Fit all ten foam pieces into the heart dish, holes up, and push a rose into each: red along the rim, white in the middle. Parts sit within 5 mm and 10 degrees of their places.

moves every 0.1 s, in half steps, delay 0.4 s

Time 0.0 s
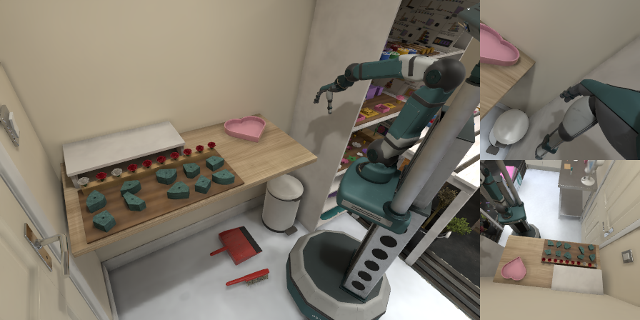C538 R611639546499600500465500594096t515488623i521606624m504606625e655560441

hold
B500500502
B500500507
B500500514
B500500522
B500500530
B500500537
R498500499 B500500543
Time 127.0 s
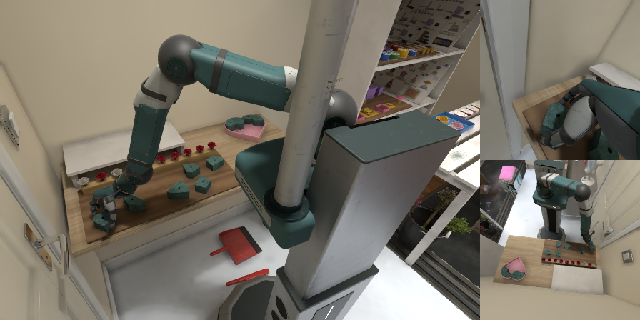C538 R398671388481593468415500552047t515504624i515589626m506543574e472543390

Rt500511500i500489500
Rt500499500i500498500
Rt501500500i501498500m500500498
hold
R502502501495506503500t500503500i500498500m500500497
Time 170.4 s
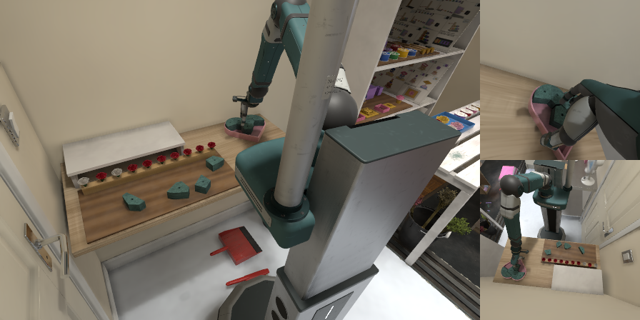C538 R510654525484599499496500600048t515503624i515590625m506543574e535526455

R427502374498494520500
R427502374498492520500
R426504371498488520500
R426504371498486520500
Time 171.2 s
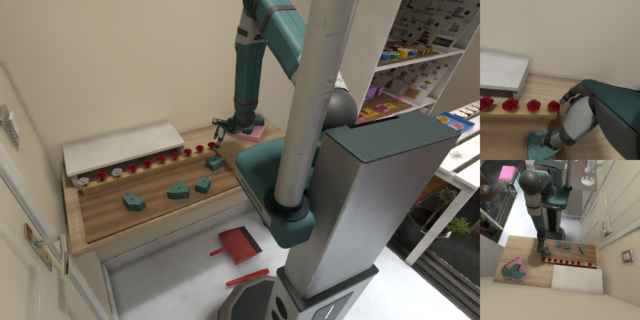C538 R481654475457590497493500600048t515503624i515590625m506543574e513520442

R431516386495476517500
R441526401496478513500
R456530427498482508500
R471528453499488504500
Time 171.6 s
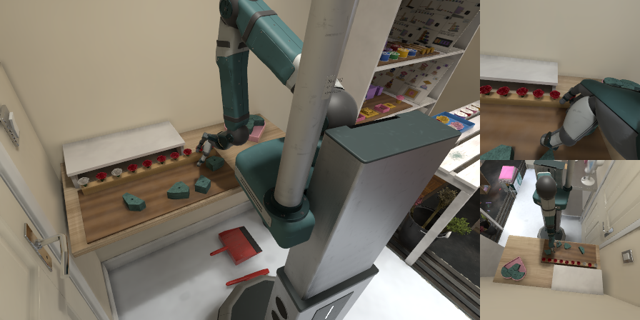C538 R466654450445583489480500598048t515503624i515590625m506543574e499524432

R485516474
hold
hold
R500500500500500500500
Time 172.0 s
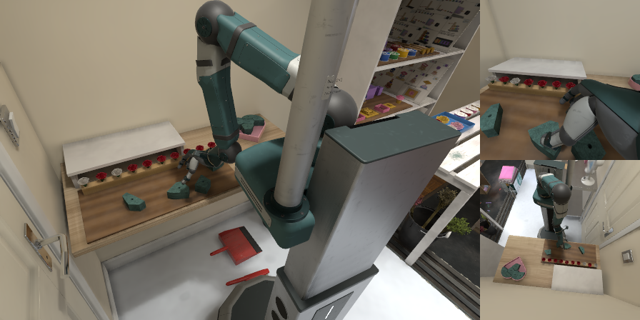C538 R455658430441578479466500594048t515503624i515590625m506543574e486532422

hold
hold
R499516502501500498500
R501530503501498496500
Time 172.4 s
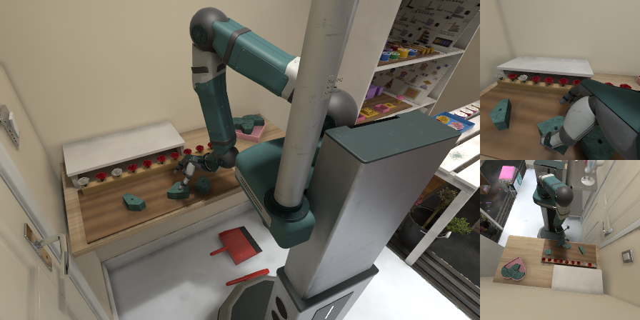C538 R453660427440577477464500593048t515503624i515590625m506543574e484535420

R501538503
R501538503501500498500
R501534503
R502528501
R502516501
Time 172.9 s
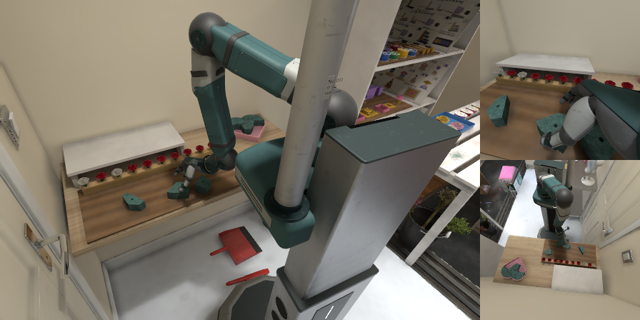C538 R453664427442578477463500593048t515503624i515590625m506543574e483538421

hold
hold
Rt500508500i500493500
Rt500514500i500487500
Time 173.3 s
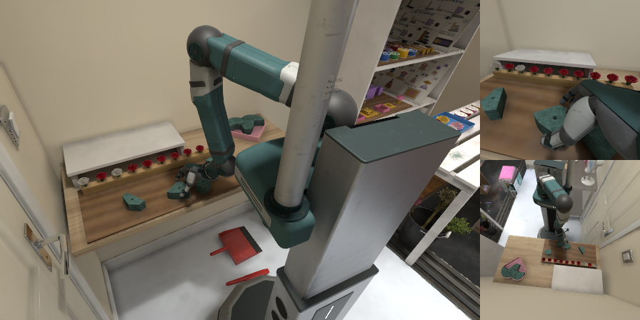C538 R453671427442578477463500593048t515503624i515590625m506543574e481545422

Rt500514500i500487500
Rt500502500i500497500
R500500500501498498500t500501500m500501499
R498500499502496492500m500500498
R496500501506490487500t500503500i501497500m500500497
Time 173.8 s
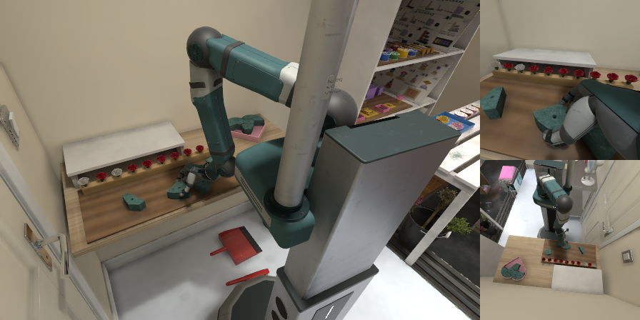C538 R453671427442578477463500593035t515512624i515581625m506543574e481545422

R494500500510482480500
R494500498515476473500
R492498498516470469500
R492496498518466470500m500500499
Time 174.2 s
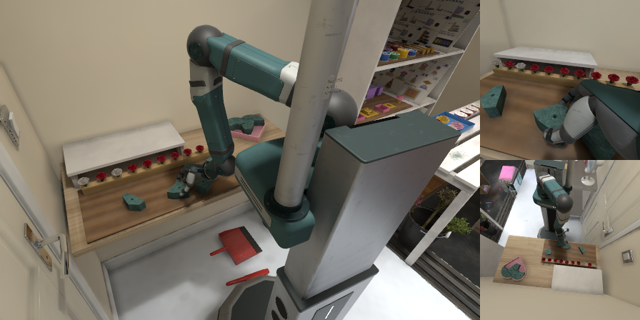C538 R453671427445580477461500592036t515512624i515582625m506543573e481544422

R492496498519466473500
R495498496517468478500
R494498498513474485500
R496498499509482490500
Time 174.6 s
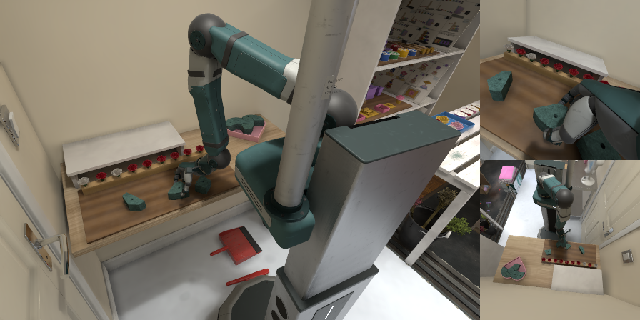C538 R452671427465591477445500584035t515512624i516581625m506543571e483538420

hold
hold
R500500500500500500500
hold
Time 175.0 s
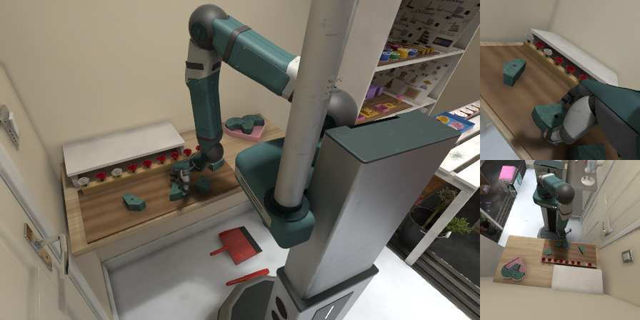C538 R452671427483597483429500571035t515512624i516581625m506543570e484533418

hold
R500500500501496498500
R500498500
R502492501496508505500
R504486501488520511500t501503500
R504472501488522513500
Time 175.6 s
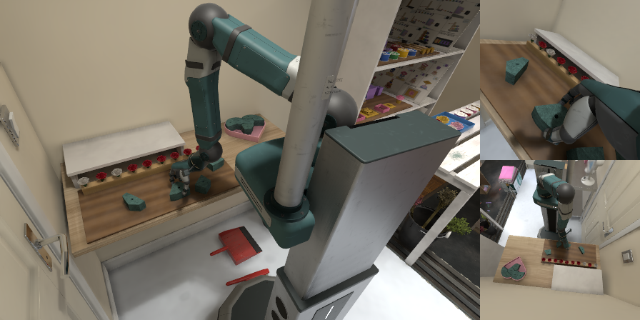C538 R452671427485597484427500569034t515513624i516580625m506543570e484532418

R504456501490518512500i500497500
R502438501
R503430505497504501500
R514430530500508500500
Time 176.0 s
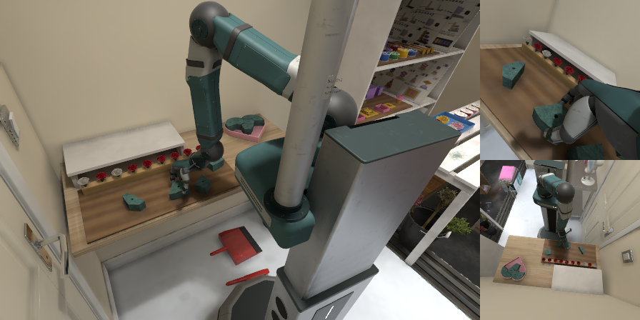C538 R452668427478596480434500575034t516513624i516580625m506543570e485531418

R531440562500518500500
R547464597500528500500
R558486619500534500500
R563498631500536500500
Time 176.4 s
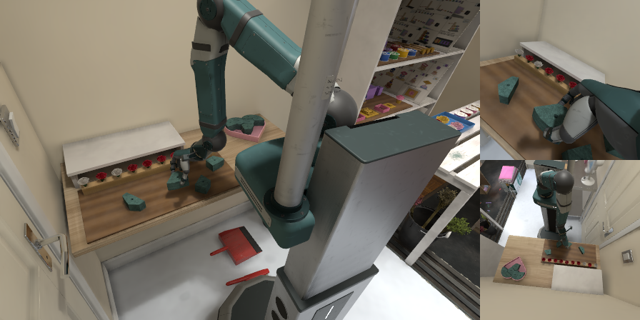C538 R453655429474594480439500579033t516513624i516580625m506543570e492518416

R566500636501536498500
R570502636501534498500
R570502636503532499500
R569502638503532499500
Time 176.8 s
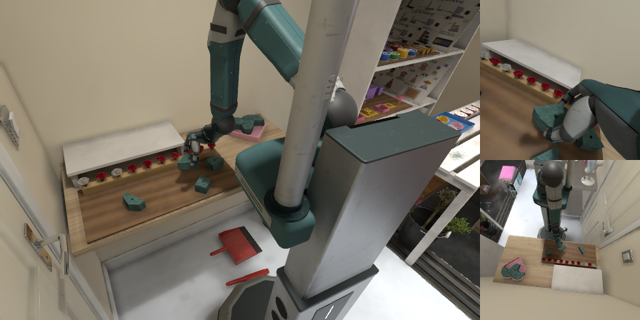C538 R462650448470594485455500589033t516513624i516579625m506543570e500514423

R569500638500530500500
R571500638500530500500
R571500638503526499500
R569500638503524499500
